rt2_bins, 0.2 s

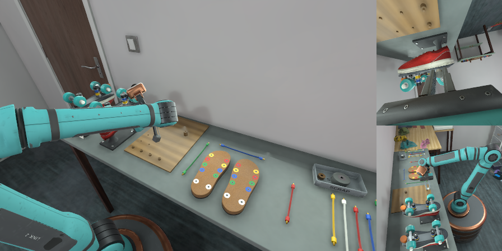R 412 23 971, 14 87 -46, -99 16 -1, 17. Camera -88 -463 1413, 74 33 -59, 37 -93 -5

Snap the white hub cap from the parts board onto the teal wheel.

0 129 140 136 159 124 128 255
